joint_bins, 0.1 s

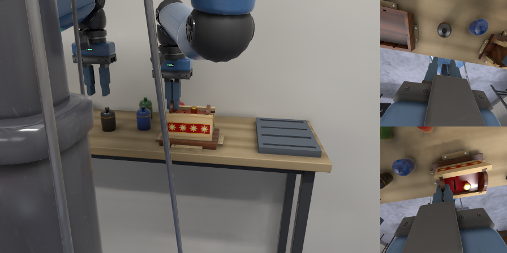R joints -25 3 95 0 -98 25, 420 -54 921, 0 1 -100, 0 -100 -1, 7. L joints -14 -5 111 0 -106 14, 390 138 957, 0 0 -100, 1 -100 0, 29. Torso joints 831. Base. Camera -365 -229 1172, 92 15 -37, 16 -99 0

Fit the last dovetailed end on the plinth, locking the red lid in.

128 128 127 128 130 128 0 128 128 128 128 128 128 79 128 128 128 128
